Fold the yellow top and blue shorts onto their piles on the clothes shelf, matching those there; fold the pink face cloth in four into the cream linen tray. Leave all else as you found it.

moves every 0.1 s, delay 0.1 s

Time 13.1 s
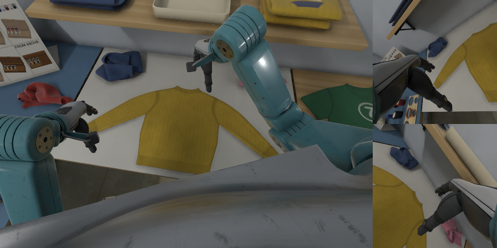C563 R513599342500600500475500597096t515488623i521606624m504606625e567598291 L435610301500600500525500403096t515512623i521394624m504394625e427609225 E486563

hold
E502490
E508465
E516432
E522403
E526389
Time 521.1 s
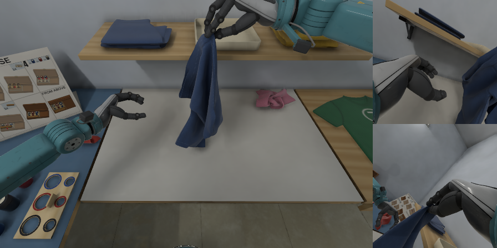C550 R514542355424564514437423511000t514537625i526547625m503550626e606533291 L463600352590535525524509403050t515486625i521421625m504421625e385584256 E500550

hold
hold
hold
hold
hold
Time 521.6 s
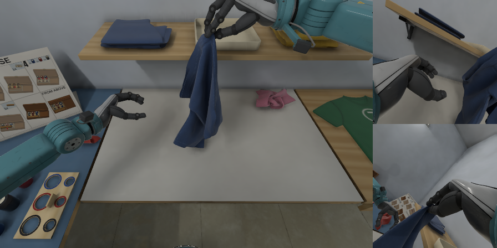C550 R514542355424564514437423511000t514537625i526547625m503550626e606533291 L463600352590535525524509403050t515486625i521421625m504421625e385584256 E500550

hold
hold
hold
hold
hold
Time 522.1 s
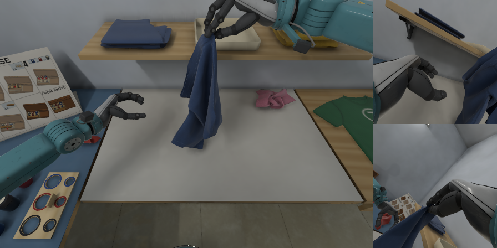C550 R514542355424564514437423511000t514537625i526547625m503550626e606533291 L463600352590535525524509403050t515486625i521421625m504421625e385584256 E500550

hold
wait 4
L500500501t500499500
L503498502t500497500i500501500
L506495503t501491499i500505500m500502500
L509493505500501500500t500498500i500500501m500501500e502497509
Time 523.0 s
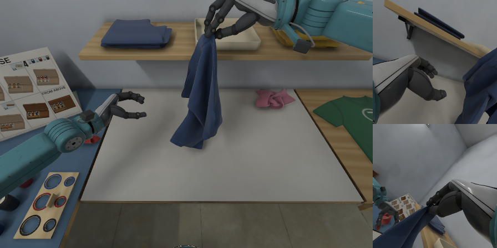C550 R514542355424564514437423511000t514537625i526547625m503550626e606533291 L463599353590535525524509403048t515484625i521422625m504421625e385584257 E500550

L511491506499502500500t500492499i500505500m500503500
L513490508t499502500i501500500m500501500
L516490508499501499500m500501500
L518490509499502499500
L519491509498502500500
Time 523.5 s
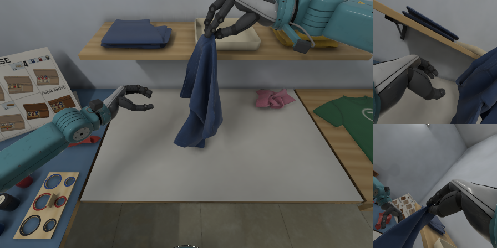C550 R514542355424564514437423511000t514537625i526547625m503550626e606533291 L470595356591535523521508403043t515481624i522424625m504423625e388584263 E500550

L519492508498502500500i499500500
L519494507499502500500
L519496507499502500500
L519496507499502500500
L519498507498502500500
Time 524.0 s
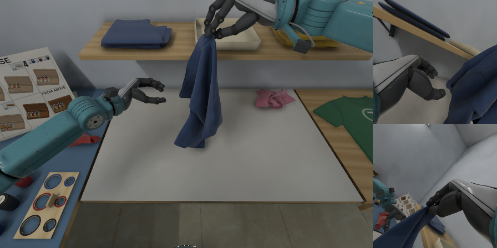C550 R514542355424564514437423511000t514537625i526547625m503550626e606533291 L481591360592536518517505402044t515482624i521424625m504423625e394584271 E500550

L520499506
L520500505499501500500
L519501504
L519504504
L519507504
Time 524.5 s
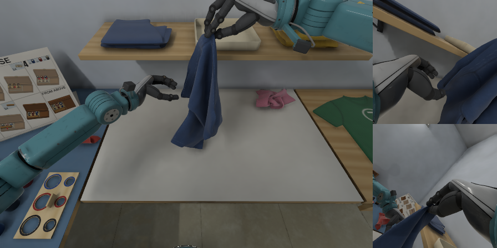C550 R514542355424564514437423511000t514537625i526547625m503550626e606533291 L491591363592536515515503401044t515482624i521424625m504424625e402586277 E500550

L516508503
L513507502
L510506501
L508505501
hold
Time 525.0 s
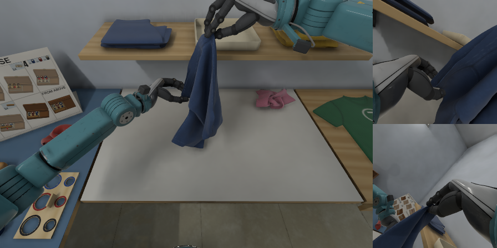C550 R514542355424564514437423511000t514537625i526547625m503550626e606533291 L498595364592536515515503401044t515482624i521424625m504424625e410590279 E500550

L502500500
hold
hold
hold
hold
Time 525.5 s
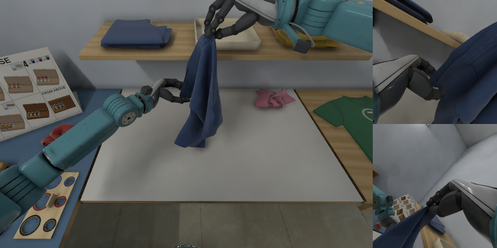C550 R514542355424564514437423511000t514537625i526547625m503550626e606533291 L499595364592536515515503401044t515482624i521424625m504424625e411590279 E500550

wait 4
L499500501t500495500i500505500m500505500
L498500501
L498500501i500505500m500505500
L498499502t500497500i500505500m500505500
L498499502t500497500i500504500m500505500
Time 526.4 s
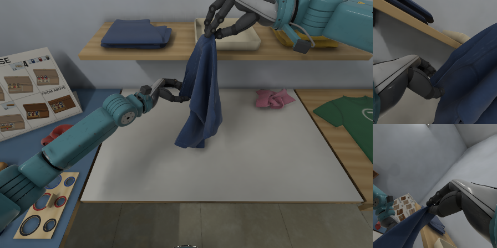C550 R514542355424564514437423511000t514537625i526547625m503550626e606533291 L498595364592536515515503401035t515478624i521429625m504428625e410590279 E500550

Lt500497500i500505500m500505500
L499500501t500496500i500505500m500505500
Lt500496500i500505500m500505500
Lt500496500i500505500m500505500
Lt500496500i501505500m500505500
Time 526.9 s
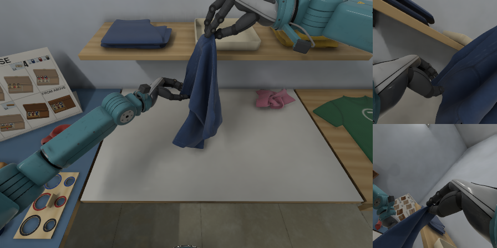C550 R514542355424564514437423511000t514537625i526547625m503550626e606533291 L498595365592536515515503401022t515473624i521436625m504436625e410589279 E500550

Lt500496500i501505500m500505500
Lt500496500i500505500m500505500
Lt500496500i500505500m500505500
Lt500496500i500505500m500505500
Lt500496500i500506500m500505500
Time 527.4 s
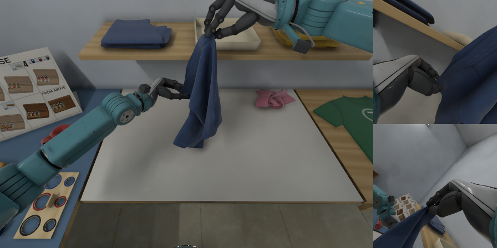C550 R514542355424564514437423511000t514537625i526547625m503550626e606533291 L498595365592536515515503401009t515468624i521444626m504444625e410589279 E500550

Lt500495500i500506500m500505500
Lt500495500i500506499m500506500
Lt500494500m500505500
Lt500496499m500502499
Lt501489497i499508497m500504498
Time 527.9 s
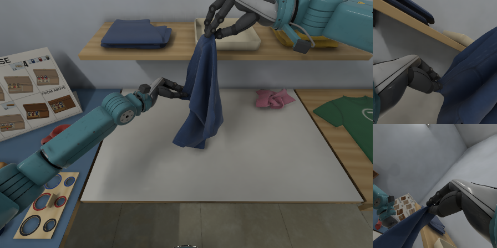C550 R514542355424564514437423511000t514537625i526547625m503550626e606533291 L498595365592536515515503401000t515465625i522449626m504450627e410589279 E500550

Lt502481493i498513494m500507496
Lt502476491i497517493m501509495
hold
hold
hold
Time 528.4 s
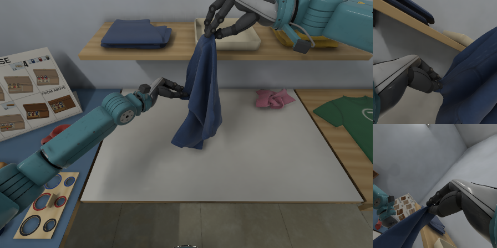C550 R514542355424564514437423511000t514537625i526547625m503550626e606533291 L498595365592536515515503401000t516464625i522451625m505452626e410589279 E500550

hold
hold
hold
hold
R501500500 L498499499501501501500
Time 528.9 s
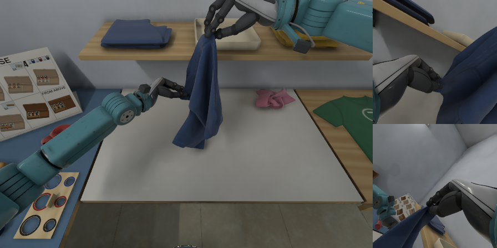C550 R514542355424564514437423511000t514537625i526547625m503550626e606533291 L498595365592536515515503401000t516464625i522451625m505451626e410589279 E500550

R502501499500501499500 L496497498501501503500
R503501499499502499500 L493495497502501504500
R503501498499502499500 L492494497503501504500
R504501498500502499500 L491493496503502505500
R504502498500503499500 L490492496504502506500
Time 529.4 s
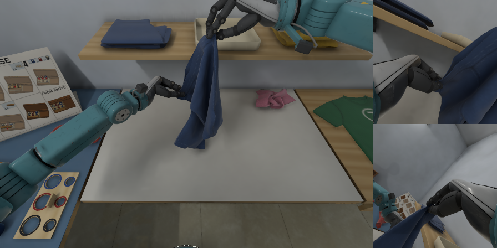C550 R515542355425565515436424513000t514537625i526547625m503550626e607532290 L495593364590540515514507401000t516464625i522451625m505451626e407587279 E500550

R505502497499503499500 L488490495504502507500e484487501
R505503496499504499500 L487490494505502508500e483485500
R506503497500504499500 L486488493506502509500
R506503496500504499500 L486487492506503510500
R506503496499504499500 L487486493506503510500
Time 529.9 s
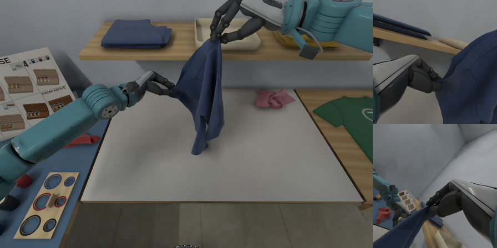C550 R517544353427566519436425517000t514537625i526547625m503550626e611532286 L489589361585550516509517402000t516464625i522451625m505451626e399581279 E500550

R505502496499505499500 L488486493506503510500
R505503496499505498500 L489486492506503510500
R505503495499504498500 L490486492506503510500
R505502495499504499500 L491485492506503510500
R504503495500505499500 L491485492506503510500
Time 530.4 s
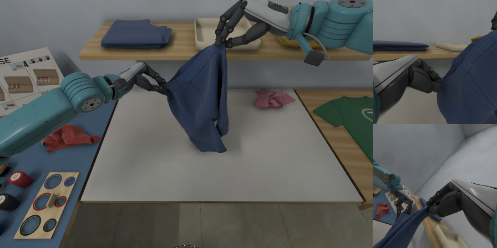C550 R520545351431568524436427523000t514537625i526547625m503550626e615530282 L482582358575563518500528404000t516464625i522451625m505451626e392573278 E500550

R504503495500505499500 L492485492506503510500
R504503494500505499500 L492485491506503510500
R504503494499504498500 L493485491506503510500
R505502495499504498500 L493485491506503510500
R504502495499504499500 L494485492506503510500
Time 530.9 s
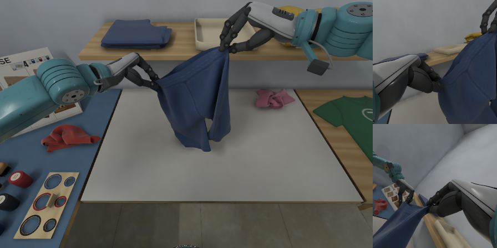C550 R522547349434569529437428529000t514537625i526547625m503550626e619529278 L478575354565573522490537408000t516464625i522451625m505451626e387566278 E500550

R504503494500505499500 L495485492506503510500
R503503494500505499500 L496484491506503510500
R503502494499505499500 L496484490506503510500
R502502494499505498500 L496484490506503510500
R502503494499504498500 L497484491506503510500
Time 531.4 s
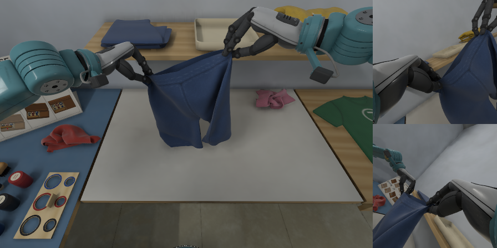C550 R524548346438571533438430535000t514537625i526547625m503550626e621527274 L474568349552581528478544413000t516464625i522451625m505451626e383559278 E500550

R502503493500504499500 L497484491506503510500
R502503493500505499500 L498484490506502510500
R502503494499505499500t504523491 L498485490506502509500
R501502495499504499500 L498486491505502508500
R501502495499503499500 L499487492504502507500
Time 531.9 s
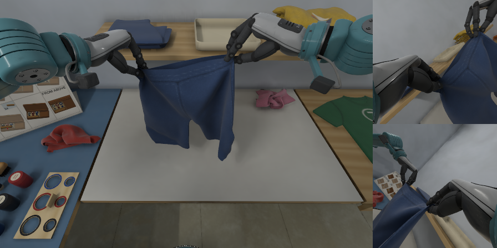C550 R526550343443573538440431541000t513537625i526547625m503550626e623523270 L472560345538585535465548420000t516464625i522451625m505451626e382553278 E500550

R501502495500503498500 L500488493504502507500
R501502496500503499500 L500490494503502506500
R500501496500502499500 L499492494503502505500e498490500
R500501497500502499500m502491495 L499493495503502504500
R500501498 L499494497502501503500
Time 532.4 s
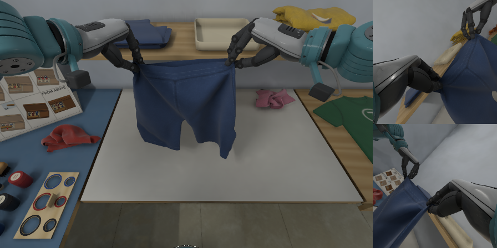C550 R526551341446574540441433545000t513537625i526547625m503551626e623520269 L472554341529587540457549425000t516464625i523451625m505451626e382548279 E500550

L500496498
R501500500
hold
hold
hold
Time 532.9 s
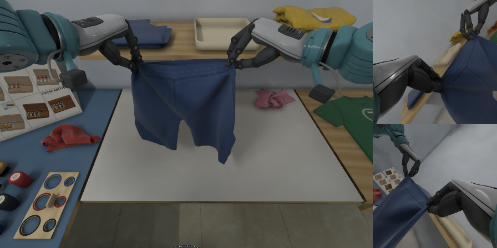C550 R526551340447574541441433545000t514537625i526547625m506551626e623519268 L472551340526587542454549426000t516464625i523451625m505451626e382547279 E500550

hold
hold
hold
L499500500
hold
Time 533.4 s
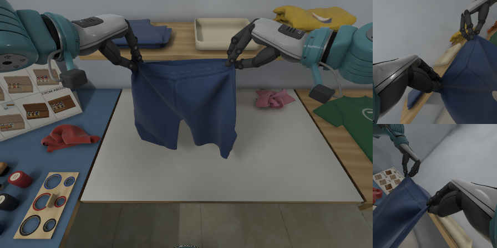C550 R526551340447574541441433545000t514537625i526547625m506551626e623519268 L472551340526587542454550426000t516464625i523451625m505451626e382547279 E500550

hold
hold
hold
hold
hold
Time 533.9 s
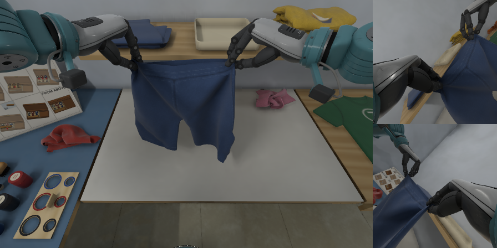C550 R526551340447574541441433545000t514537625i526547625m506551626e623519268 L472552340526587542454550426000t516464625i523451625m505451626e382547279 E500550

hold
hold
hold
hold
hold
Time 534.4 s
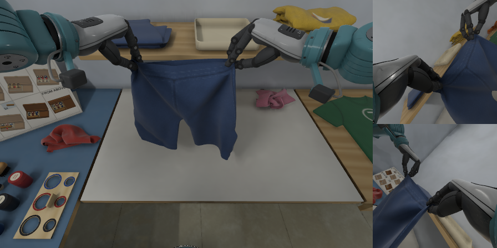C550 R526551340447574541441433545000t514537625i526547625m506551626e623519268 L471552340526587542454550426000t516464625i523451625m505451626e382547279 E500550

hold
hold
hold
hold
hold
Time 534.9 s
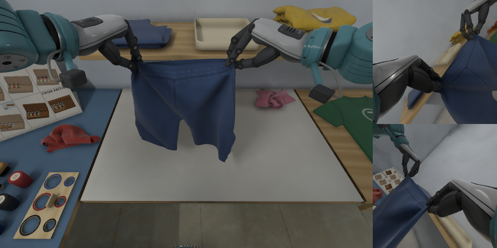C550 R526551340447574541441433545000t513537625i526547625m506551626e623519268 L471552340526587542454550426000t516464625i523451625m505451626e382547279 E500550

hold
hold
hold
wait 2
R501500499
R501500496 L500500496501502500500
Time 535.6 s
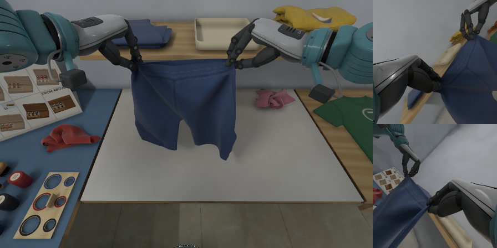C550 R526551340447574541441433545000t513537625i526547625m506551626e623519268 L472552340526587542454550426000t516464625i523451625m505451626e382547279 E500550

R501500493500499500500 L500500492501505499500
R501501489500497500500 L499501488501507499500
R502502486500496501500 L499502486502509499500
R503504482500496501500 L500504483502510498500
R503506479500496500500 L500505480502512498500
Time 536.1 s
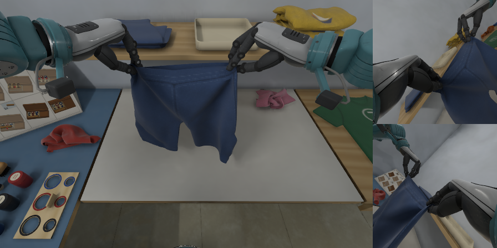C550 R526552336445574539440433543000t513537625i526547625m506551626e625520266 L472552336531586541448551432000t516464625i523450625m505452626e379547275 E500550

R502508476500495500500 L499508476503514498500
R502510473500494501500 L499511472503516497500
R502516467501493502500 L499516466503518497500
R502520462501492502500m499490495 L499520462502519497500
R501524465501492502500 L498523465502517497500
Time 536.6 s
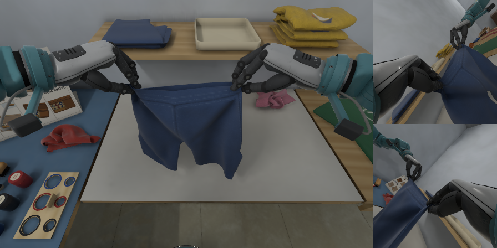C550 R527556324441573535438432538000t513537625i526547625m506551626e630528258 L472556324543583536437556447000t516464625i523450626m505452626e371547262 E500550

R501525471501492502500 L498526471501515497500
R502528478501494502500 L498528479501513497500
R502532490 L499531491
R502535501 L500534501
R501540511500501500500 L500539510500499500500
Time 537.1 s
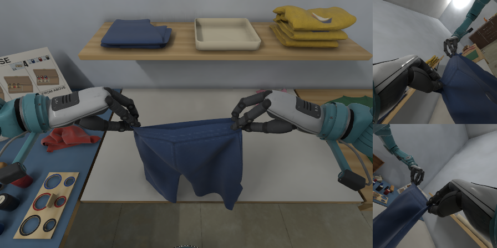C550 R527570308434570529436428529000t513537625i526547625m503551627e633544250 L472571309556579526428561467000t516463625i523449626m505452626e367548251 E500550

R501545517500503500500 L499544517500497500500
R501545520500504500500 L499544520500494501500
R501540522500504499500 L500540521499492501500
R501536524500505498500 L501535522499491501500
R501536528500506498500 L500536528499489501500
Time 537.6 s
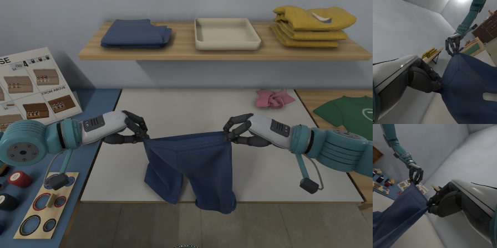C550 R527590315435570530438428531000t513537625i526547625m503551627e629559254 L472590316554579529430561463000t516463625i523450626m505452626e370558255 E500550

R501538533499506498500e485523516 L499538533500487502500
R501538537499506498500e482521519 L499538536500486502500
R500536538499506498500 L499536538499486502500
R500535538499506498500 L499534539498487502500
R501534539499505497500 L499534539498487502500
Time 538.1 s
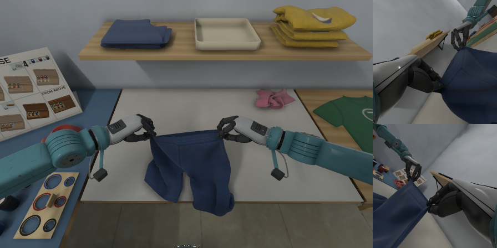C550 R527611334440572536439431538000t513537625i526546624m503551626e621571263 L472611334544581539439559447000t516463625i523450626m505451626e382581256 E500550

R501533541499505497500 L500533540498487502500
R500531542498506497500 L500531541498487502500
R500530543498506497500 L499529543498487502500
R500528543498505497500 L500528543498488503500
R501525541498505496500 L500526540498490503500
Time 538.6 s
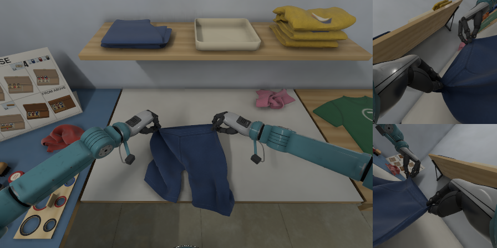C550 R527628355446575538440434545000t513537625i526546624m503551626e607579275 L472627356533584544451555432000t516463625i523450626m505451626e399595262 E500550

R501522537498505496500 L500522537498491502500
R500519533498504497500 L499518534498492502500
R501517531499504497500 L499516530497493502500
R501515527499504497500 L499514526498494502500
R501512523499503498500 L499512523498495502500
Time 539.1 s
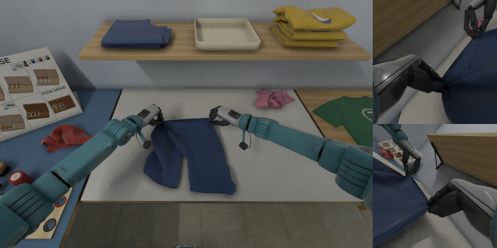C550 R527639373452579539440439551000t513537625i526546624m503551627e589581287 L472639374523587544460549423000t516463625i523450626m505451626e415597273 E500550

R501509519499502498500 L499509519499496501500
R501506515499502498500 L499506514499497501500
R501504508 L499504508
hold
hold
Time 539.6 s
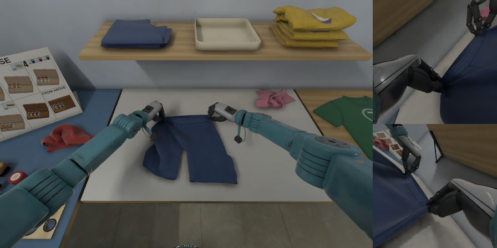C550 R527643382455581539440441554000t513537625i526546624m503551627e571581293 L472643382519588543464547419000t516463625i523450626m506451626e424595280 E500550

hold
hold
hold
hold
R501502501 L499501500
R501503501500501499500 L500503500
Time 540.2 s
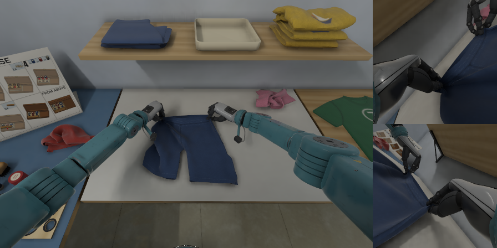C550 R527643382456581539440441554000t513537625i526546624m503551627e571581293 L472643383519588543464547419000t516463625i523450626m506451626e424595280 E500550

R500504501 L500504500
R500504500 L500504500
R499504500 L500503500
R499503501 L500503500
R499502501e491501501
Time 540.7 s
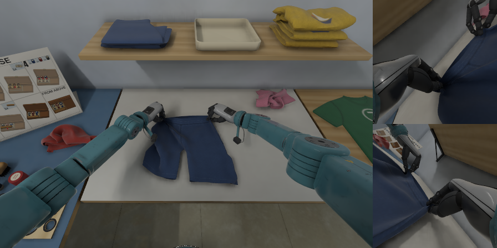C550 R527645382457581539440442554000t513537625i526546624m503551627e566582293 L472644383519588543464547419000t516463625i523450626m506451626e424595280 E500550

Re495500500
hold
hold
hold
hold
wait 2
